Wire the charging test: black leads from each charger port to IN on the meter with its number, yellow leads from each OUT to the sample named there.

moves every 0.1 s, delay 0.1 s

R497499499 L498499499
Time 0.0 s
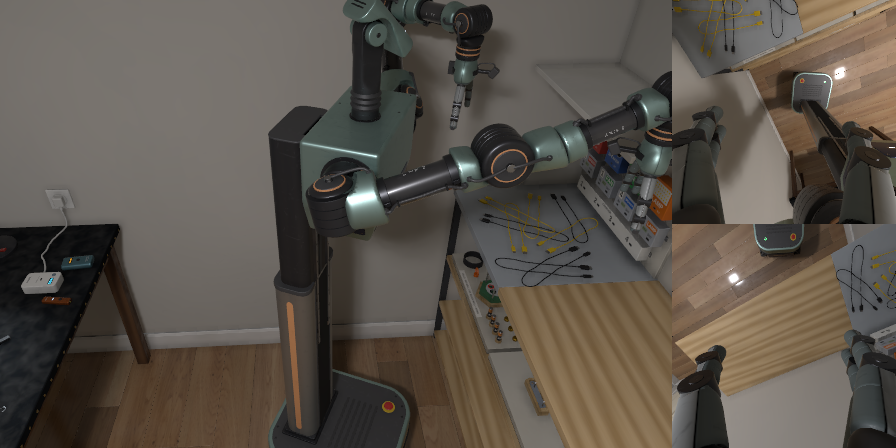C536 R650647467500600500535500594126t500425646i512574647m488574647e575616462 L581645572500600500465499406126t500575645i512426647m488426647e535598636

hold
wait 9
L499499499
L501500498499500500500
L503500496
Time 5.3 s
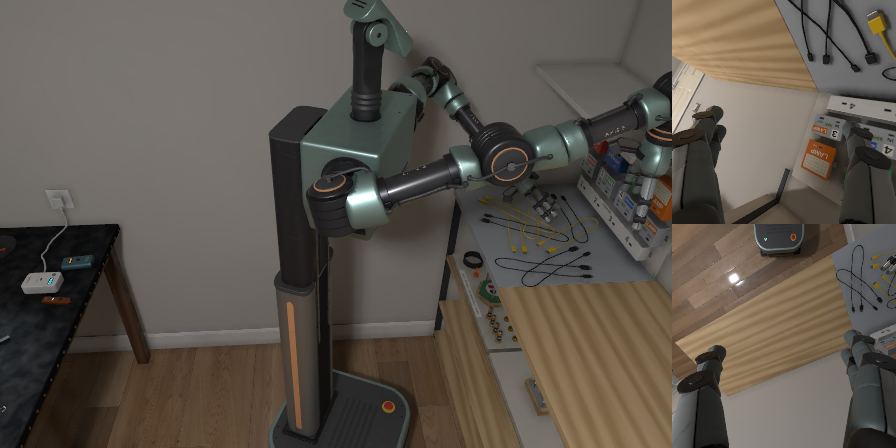C536 R650647467500600500535500594126t500425646i512574647m488574647e575615462 L662721567573548451527545585126t500575645i512426647m488426647e570648641

L501513539467449522500e496505501
L493519541470450521500e494507502
L484523543472450520500e494507501
L478525543476452518500e493508501
L476525542481455516500e491512501
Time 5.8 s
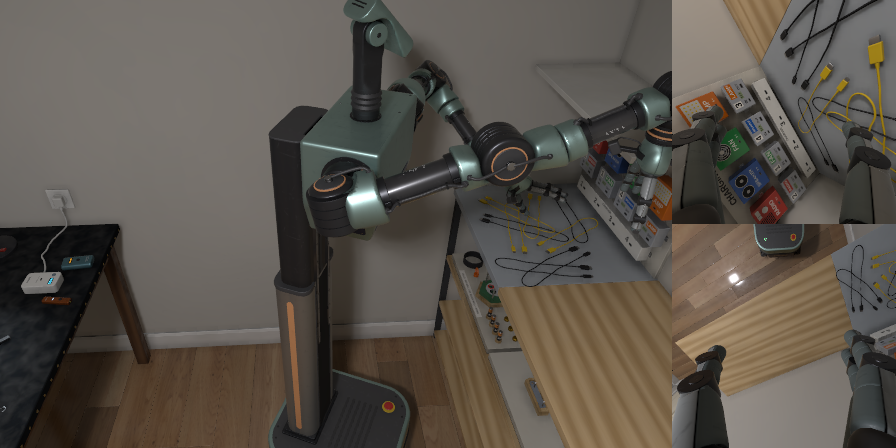C536 R650647467500600500535500594126t500425646i512574647m488574647e575615462 L658732590578562494443575534126t500575645i512426647m488426647e567652642

L480521539487462514500e488518501
L484519533490468513500e486525500
L485519525491474513500e485529497
Re501504500 L483521516491478514500
L482519508490481515500
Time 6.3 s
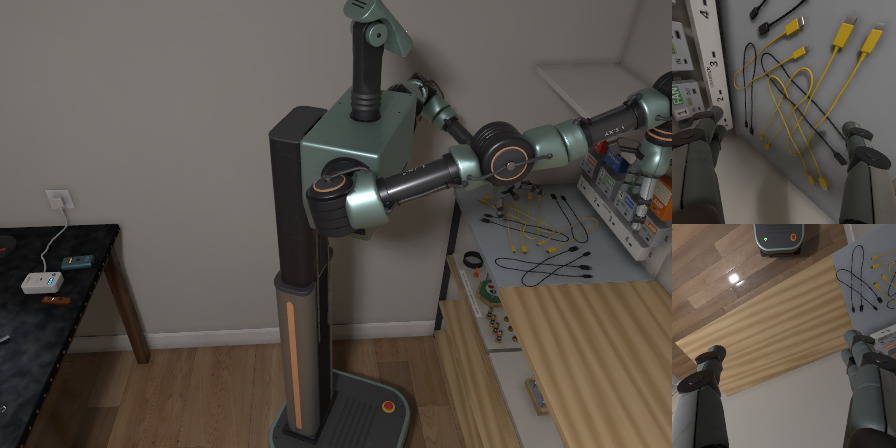C536 R650647468500600500535500594126t500425646i512574647m488574647e575615462 L649745605556581518422559481126t500575645i512426647m488426647e561664641

L483515502489482514500
L486509501489482513500
L488504502490482512500
L489499503491482510500
L490497502492482509500
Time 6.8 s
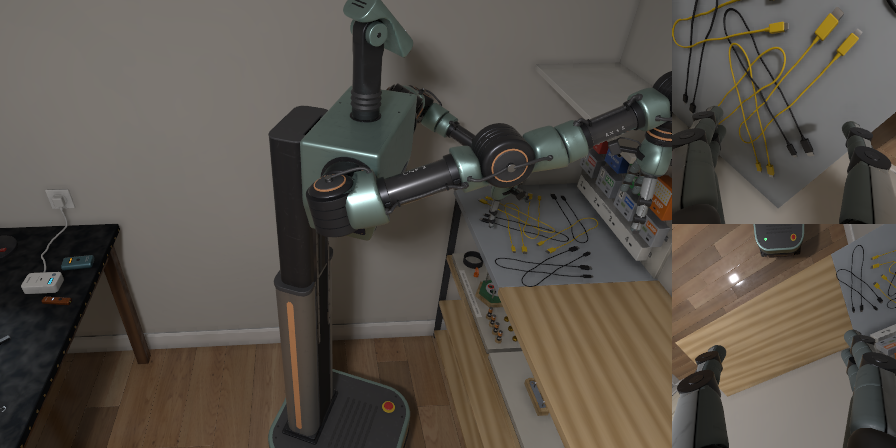C536 R650647467500600500535500594126t500425646i512574647m488574647e575615462 L642750606531594515423534446126t500575645i512426647m488426647e561669639

L491495501493483509500
L491494500493484509500
L491493499494486508500
L492493498494487507500
L492493498495488507500
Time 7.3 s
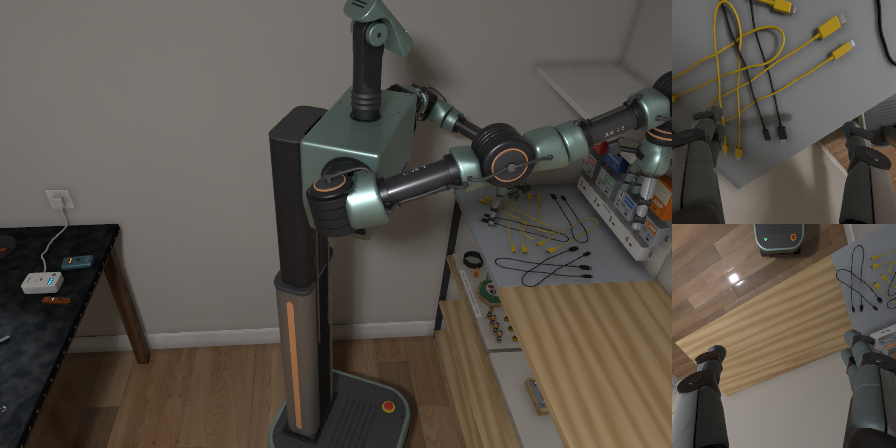C536 R650647467500600500535500594126t500425646i512574647m488574647e575615462 L638748606513599510437516424126t500575645i512426647m488426647e564667639

L493492498495490507500
L494493497496492506500
L494493497497493505500
L494494497497493504500
L495494498497495503500
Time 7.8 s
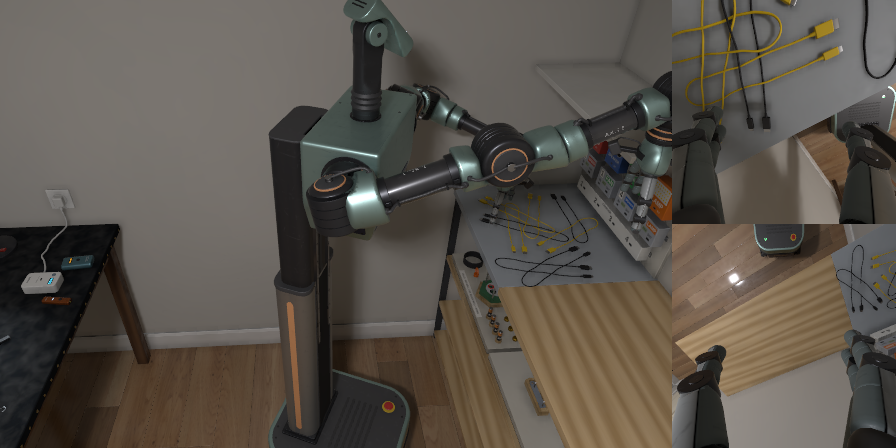C536 R650647467500600500535500594126t500425646i512574647m488574647e575615462 L635745604501600504449504414126t500575645i512426647m488426647e566666639

L496495499498496502500
L497496499499497502500
L497497499499498501500
hold
hold
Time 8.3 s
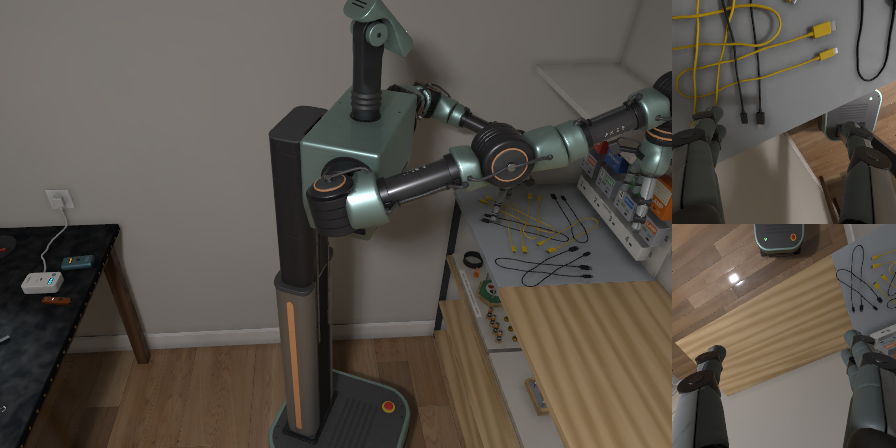C536 R650647467500600500535500594126t500425646i512574647m488574647e575615462 L634744604499600501453500412126t500575645i512426647m488426647e566665639

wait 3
L497497500
hold
L497497500
hold
hold
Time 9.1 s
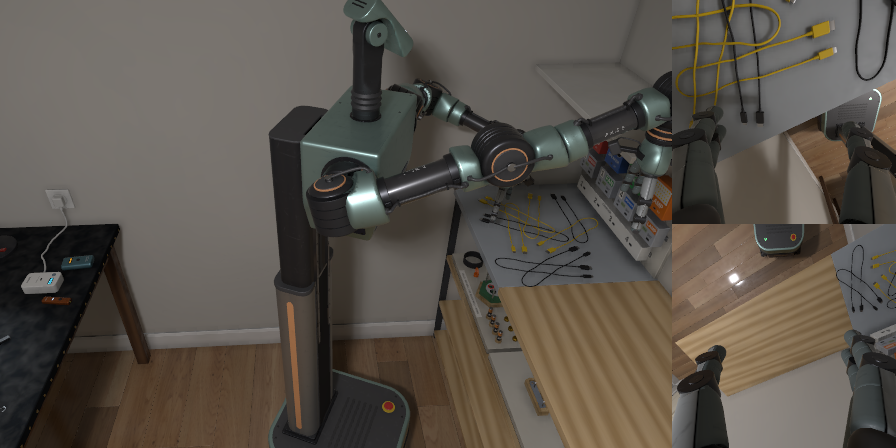C536 R650647467500600500535500594126t500425646i512574647m488574647e575615462 L634744604499600501453500412126t500575645i512426647m488426647e567663640

hold
R502504494504498498500e503512493 L497504506501500501500t500492500i500509500m500509500
R508509488509497495500e507522485 L497510514501500502500t500488500i500512500m500512500
R512514482512496493500e508529479 L497517521502499503500t500489500i500511500m500511500
R514516478513496492500 L497521525503499504500t500491500i500511500m500511500
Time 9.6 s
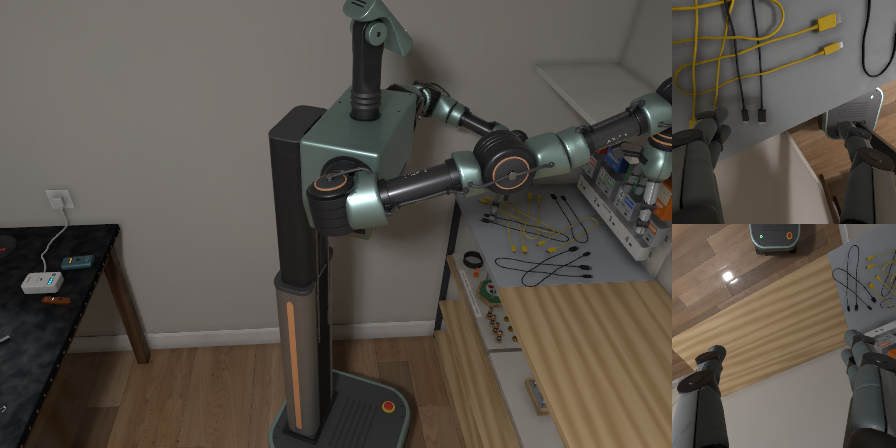C536 R653650465504600508532491594126t500425646i512574647m488574647e577623456 L633747608497600502453500412112t500566646i512436647m488436647e566667639

R515518474514495490500 L496523524502499504500t500493500i500511500m500511500
R514520470514495488500 L496522521502499504500t500494500i500511500m500511500
R511522465513495487500 L496518513t500494500i500511500m500511500
R509524460513496485500 L497513505t500494499i500511496m500511496
R504526457511496484500 L498506501t500493499i500511492m500511492
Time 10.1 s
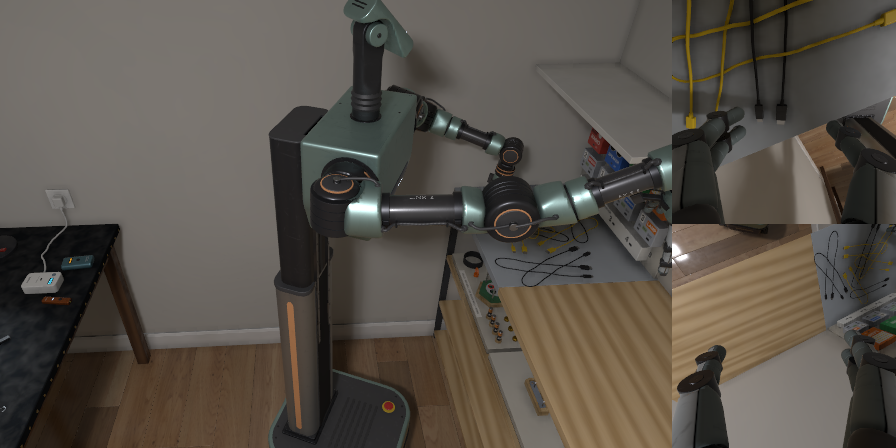C536 R662660451521593532519464591126t500425646i512574647m488574647e578642442 L632758618490599504454499411086t500555646i512452647m488452647e563678634

R500528454509496482500 Lt500492500i500513486m500513486
R494527454506497481500 Lt500491497i500512487m500512487
R488527454504497481500 Lt500491494i500511492m500511492
R480526457501496481500 Lt500491490i500510497m500510497
R474526459499495481500 Lt500487487i500510499m500510499
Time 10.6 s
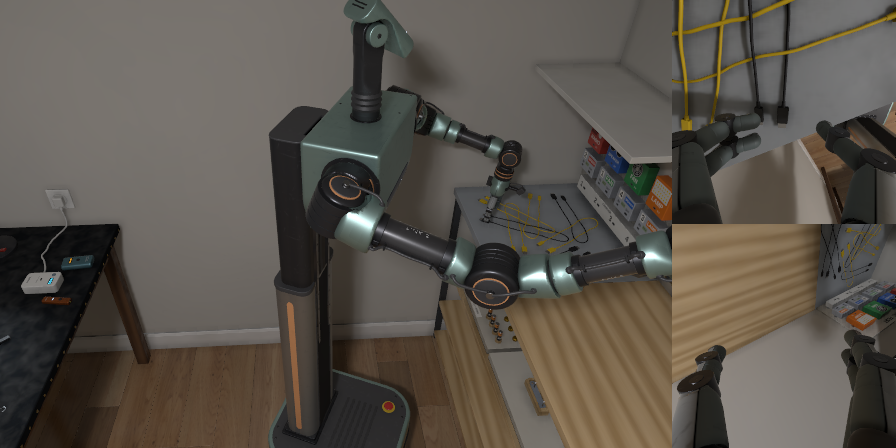C536 R660675426548575545497450587126t500425646i512574647m488574647e567669426 L632760618490599505454500411050t500540640i512473631m488473631e563679634

R468524465496494482500 Lt500489490i500506500m500506500
R464520472494493483500 Lt500492494i500505500m500505500
R459519480492491483500 Lt500495498i500503500m500503500
R457515489491490484500 Lt500495500
R454514497491489486500 Lt500494500
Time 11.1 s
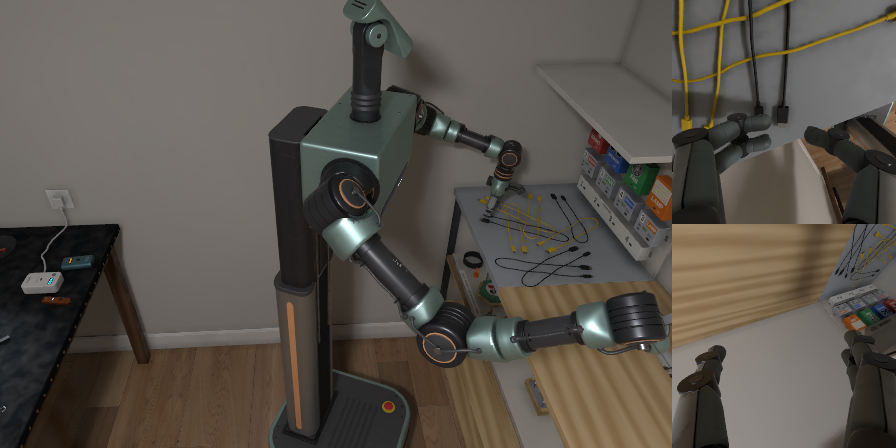C536 R644685413562564545473463589126t500425646i512574647m488574647e543692413 L632760618490599505454500411030t500528629i512481631m488481631e563679634

R455511505491488488500 Li500501499m500501499
R455509513491486489500 Lt500492497i500505498m500505498
R454508519491485490500 Lt500499499i500501499m500501499
R456507523492485492500 Lt500495498i500504499m500504499
R457507527493484493500 Lt500500502i500498501m500498501
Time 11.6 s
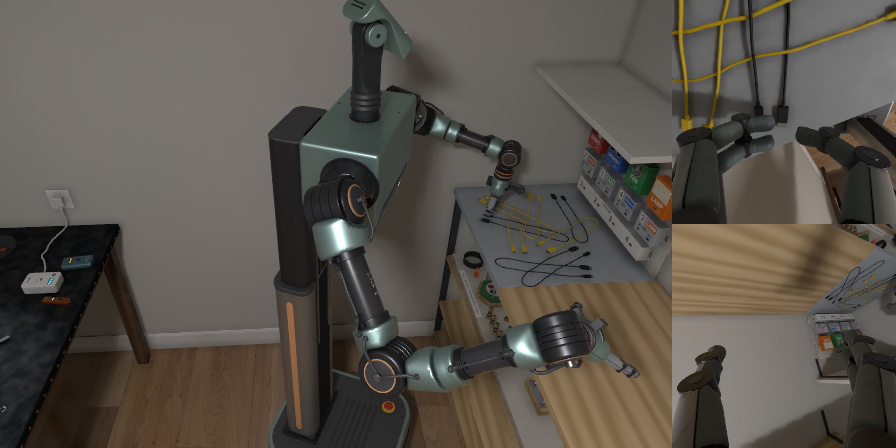C536 R619691420563559551445488583126t500425646i512574647m488574647e517700406 L632760618491599505454500411019t500520628i512484629m488484629e563679634

R461505527494485494500
R463504528495486495500 Li500497501m500497501
R467503526497487496500
R472502523498489497500
R483501513499493498500
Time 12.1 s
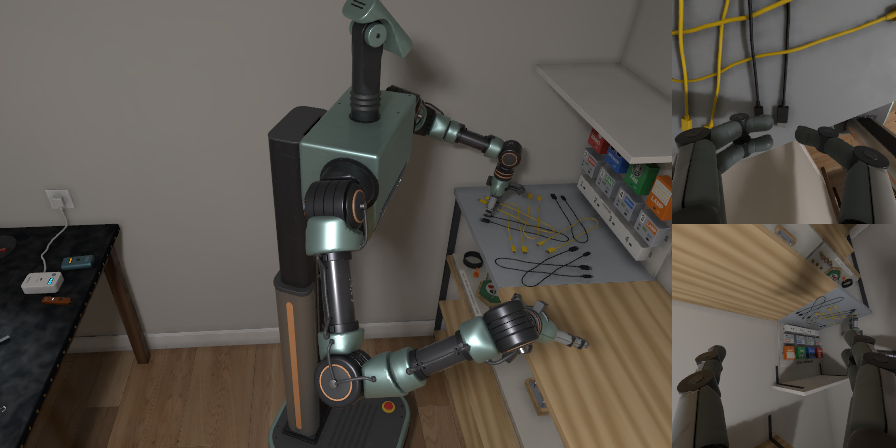C536 R602693433556558559428499569126t500425646i512574647m488574647e500700402 L632760618491599505454500411021t500520630i512482630m488482630e563679634

hold
R498500500
hold
hold
hold
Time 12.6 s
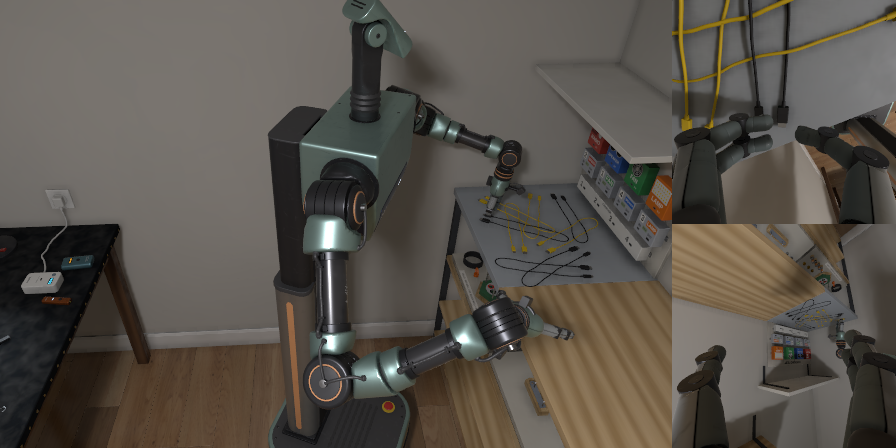C536 R599694435554558561425500566126t500425646i512574647m488574647e498699401 L632760618491599505454500411021t500520630i512481630m488481630e563679634

R498498499
R497498499
hold
hold
hold
L499507499500501500500
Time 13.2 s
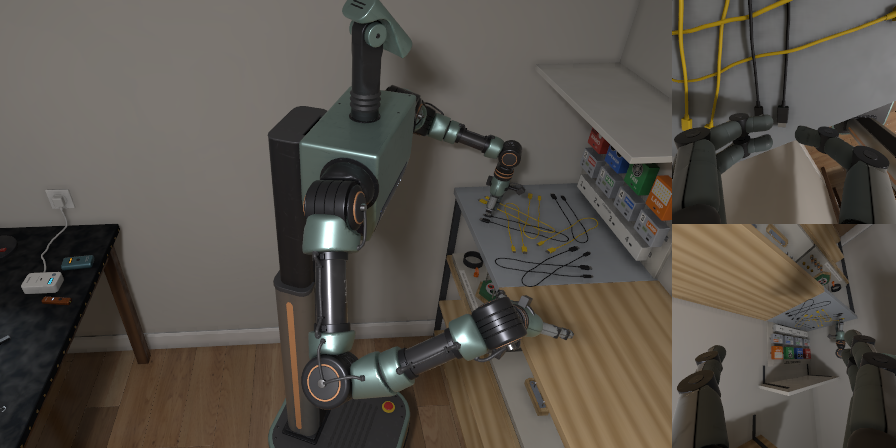C536 R599693435554558561425500566126t500425646i512574647m488574647e498699401 L632760618491599505454500411021t500520630i512481630m488481630e563679634

L499515499
L499519500500502500500
L499517500
L499514500
L499509500
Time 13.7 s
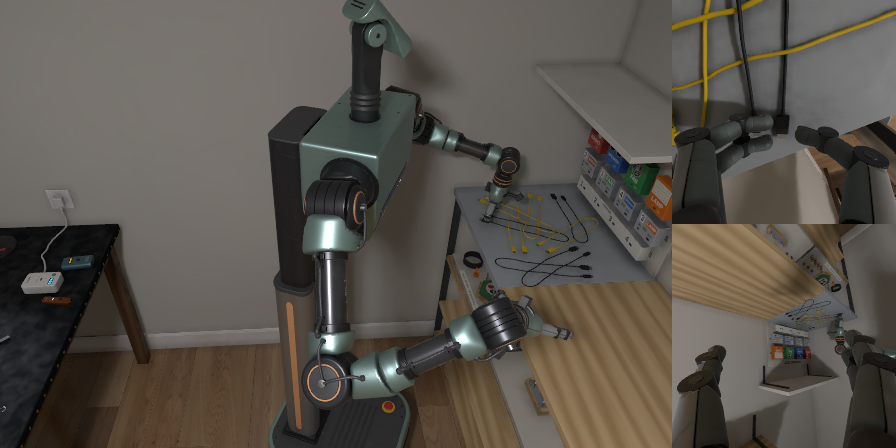C536 R599693435554558561425500566126t500425646i512574647m488574647e498699401 L632768617490599505452500412021t500520630i512481630m488481630e562688628

L499504500
hold
hold
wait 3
L500499501
hold
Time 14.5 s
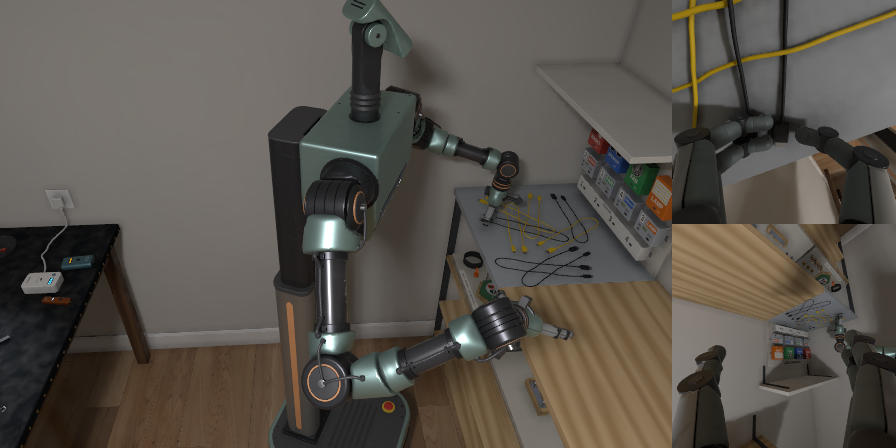C536 R599693435554558561425500566126t500425646i512574647m488574647e498699401 L632769618491599505452500412021t500520630i512481630m488481630e562689628

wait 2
L499500499
L499501499
L499502500
L499503500
L499503500
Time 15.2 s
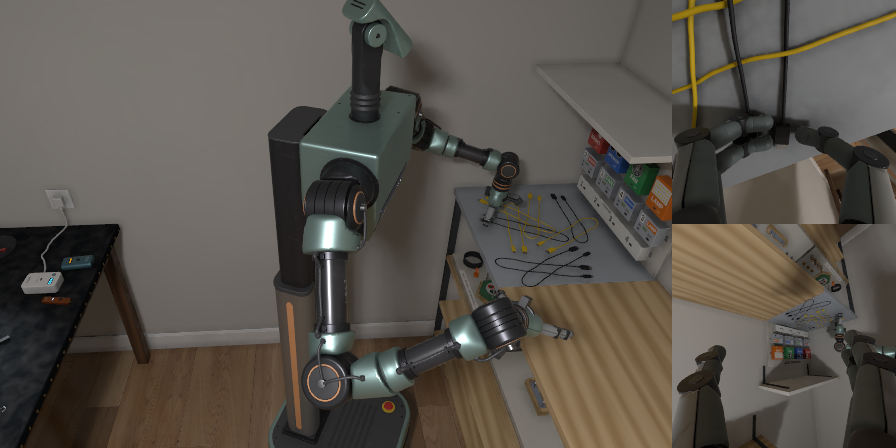C536 R599693435554558561425500566126t500425646i512574647m488574647e498699401 L632770618490599505452500412021t500520630i512481630m488481630e562690627

L499503500
hold
L499499500
hold
Lm500499501
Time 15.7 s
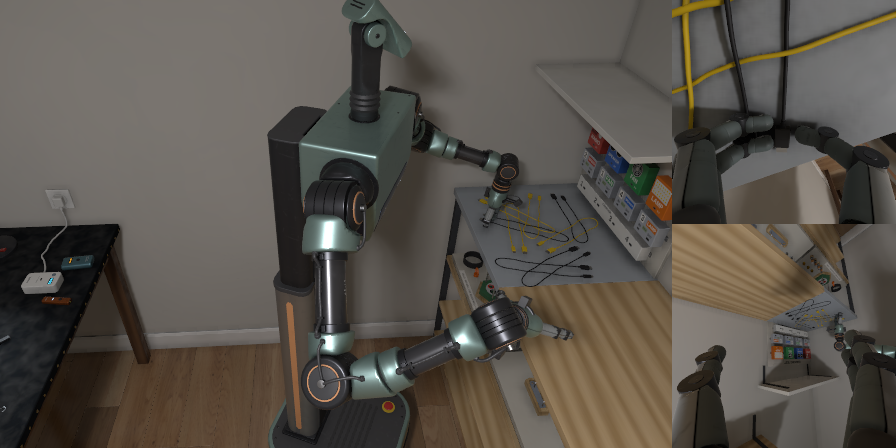C536 R599693435554558561425500566126t500425646i512574647m488574647e498699401 L632771618491599505452500412021t500520630i512481630m488482630e562690626

L499499500
hold
Lm500499501
hold
L499499500
L498498500
L497498498
L496499495
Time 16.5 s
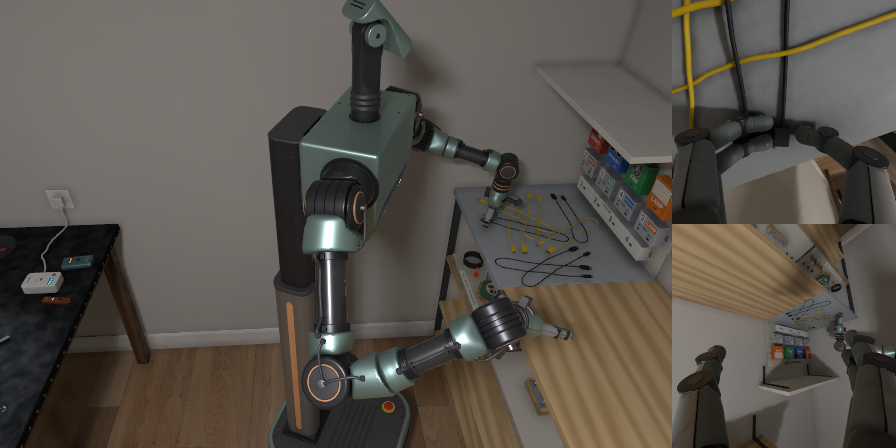C536 R599693435554558561425500566126t500425646i512574647m488574647e498699401 L632771617491599505452500412021t500520630i512481630m488481631e562690627

L496500494
L496500494
L497500496
hold
L498499499
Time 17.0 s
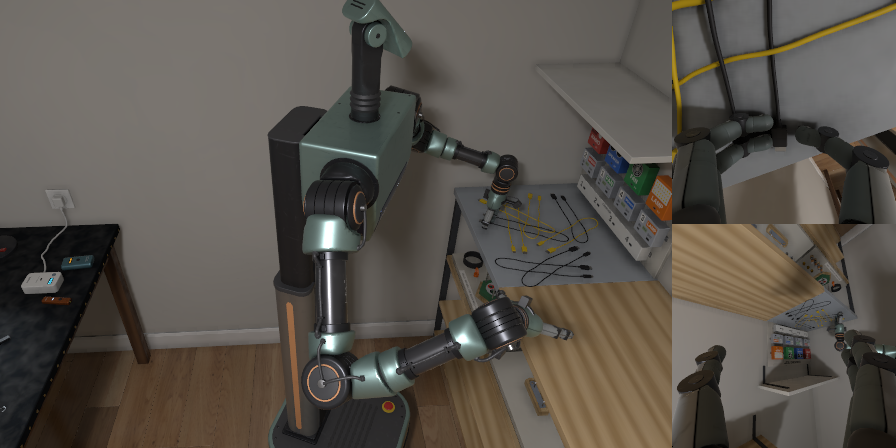C536 R599693435554558561425500566126t500425646i512574647m488574647e498699401 L631771615491599505452500412021t500520630i512481630m488481631e561690626

hold
hold
hold
L500500500
L500501500
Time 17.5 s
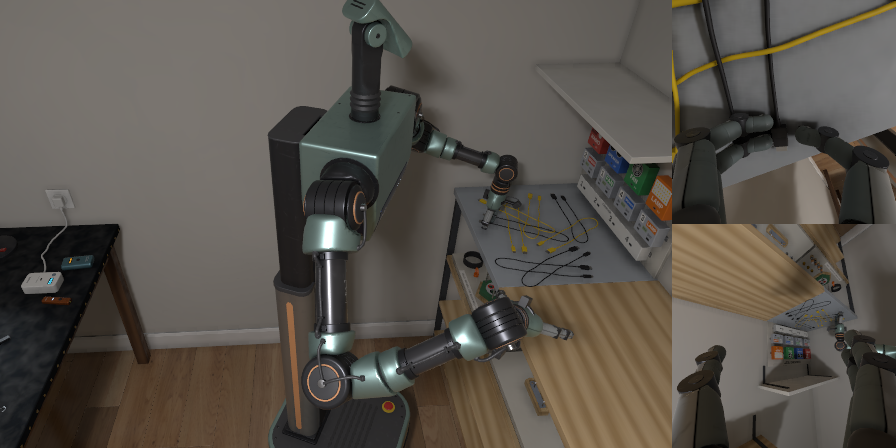C536 R599693435554558561425500566126t500425646i512574647m488574647e498699401 L631771615491599505452500412021t500520630i512481630m488481631e561691626

L499502500
L498503500
L499499500
hold
hold
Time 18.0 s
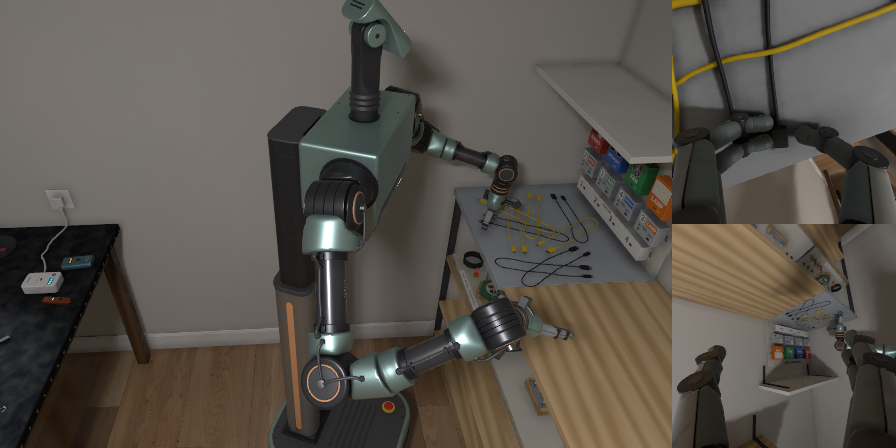C536 R599693435554558561425500566126t500425646i512574647m488574647e498699401 L631771615491599505452500412021t500520630i512481630m488481631e561691626

hold
Li500499501
hold
L498500500
L498502500
L498503500t500495500i500504501m500505500
L499503500
Li500504501m500506500
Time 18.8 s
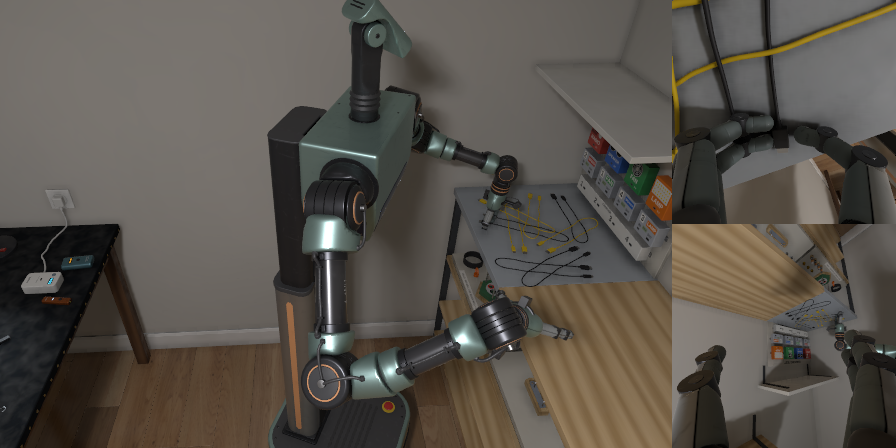C536 R599693435554558561425500566126t500425646i512574647m488574647e498699401 L631772615491599505452500412015t500516629i512484629m488484631e561691626

Lt500497500i500504501m500506499
Lt500501500i500504501m500501499
Lt500503500
Lt500499499i500500501m500503498
Lt500491496i500505498m500510496
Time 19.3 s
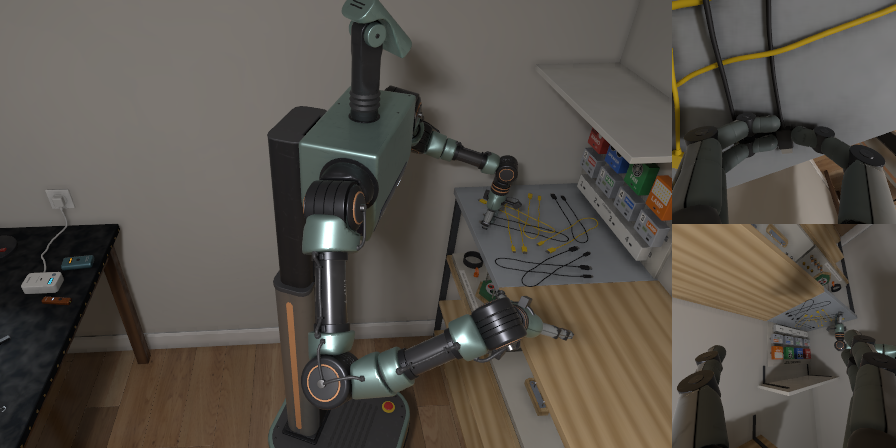C536 R599693435554558561425500566126t500425646i512574647m488574647e498699401 L631772615491599505452500412011t500516628i512488629m488487630e561691626

Lt500484490i500511494m500515492
Lt500481488i500514493m500517491
Lm500518490
hold
Lt500481487i500513493m500519489
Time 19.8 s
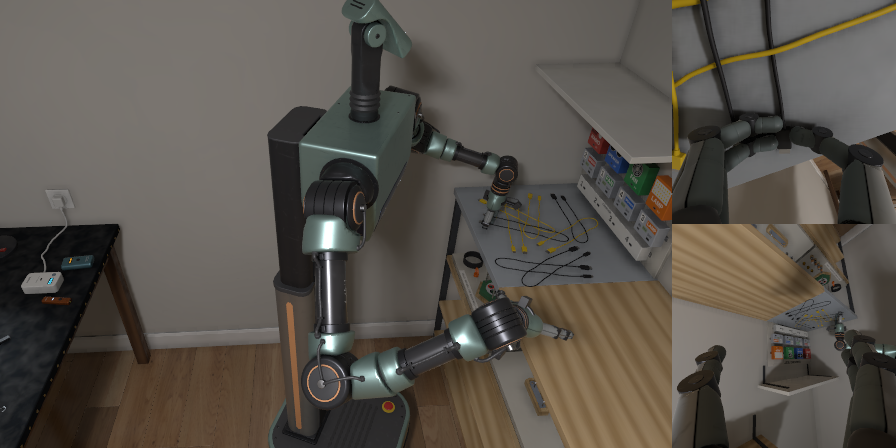C536 R599693435554558561425500566126t500425646i512574647m488574647e498699401 L631772615491599505452500412008t500514629i512491628m488487631e561691626

hold
hold
L498492500
L499482500500501500500
L505472501500508499500
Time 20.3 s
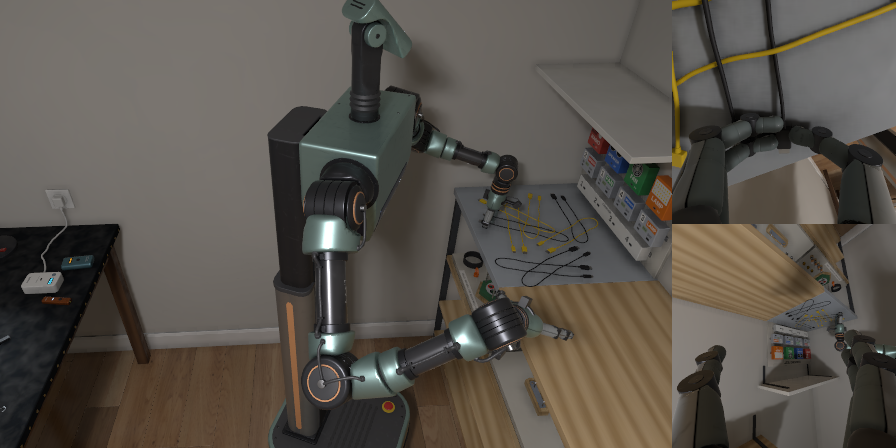C536 R599694435554558561425500566126t500425646i512574647m488574647e498699401 L631769615491599505452500412008t500514629i512491629m488487631e561689628

L511470500499516498500
L517476500498525498500
L520486500497531498500
L522494499497534498500
L523497500497534498500
